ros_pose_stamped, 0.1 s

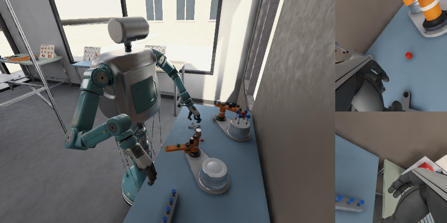R 450 -395 314, 0 0 -100, 98 -20 0, 59, tips 15 10 124, 21 84 125, 4 84 126. L 318 326 79, -1 0 -100, -100 10 1, 29, tips 16 -16 107, 16 -78 107, 6 -43 75. Base. Camera 761 -677 852, -49 70 -53, 83 56 -3
right_pose: {position: {x: 0.4499, y: -0.3947, z: 0.3142}, orientation: {x: 0.776, y: 0.631, z: 0.001, w: 0.001}}
right_gripper: {position: 0.0590}
right_thumb: {thumb_x: 0.0148, thumb_y: 0.0096, thumb_z: 0.1243}
right_index: {index_x: 0.0209, index_y: 0.0835, index_z: 0.1252}
right_middle: {middle_x: 0.0036, middle_y: 0.0838, middle_z: 0.1256}
left_pose: {position: {x: 0.3180, y: 0.3259, z: 0.0791}, orientation: {x: 0.672, y: -0.741, z: 0.000, w: 0.004}}
left_gripper: {position: 0.0290}
left_thumb: {thumb_x: 0.0161, thumb_y: -0.0165, thumb_z: 0.1067}
left_index: {index_x: 0.0161, index_y: -0.0778, index_z: 0.1072}
left_middle: {middle_x: 0.0060, middle_y: -0.0432, middle_z: 0.0745}
base: {forward: 0.0000, left: 0.0000, turn_left: 0.000}

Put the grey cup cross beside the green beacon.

right_pose: {position: {x: 0.4499, y: -0.3945, z: 0.3140}, orientation: {x: 0.776, y: 0.631, z: 0.001, w: 0.001}}
right_gripper: {position: 0.0591}
right_thumb: {thumb_x: 0.0148, thumb_y: 0.0090, thumb_z: 0.1243}
right_index: {index_x: 0.0209, index_y: 0.0832, index_z: 0.1251}
right_middle: {middle_x: 0.0036, middle_y: 0.0839, middle_z: 0.1256}
left_pose: {position: {x: 0.3110, y: 0.3520, z: 0.0431}, orientation: {x: 0.691, y: -0.723, z: -0.003, w: 0.001}}
left_gripper: {position: 0.0294}
left_thumb: {thumb_x: 0.0160, thumb_y: -0.0162, thumb_z: 0.1066}
left_middle: {middle_x: 0.0060, middle_y: -0.0432, middle_z: 0.0747}
base: {forward: -0.0002, left: 0.0000, turn_left: 0.000}
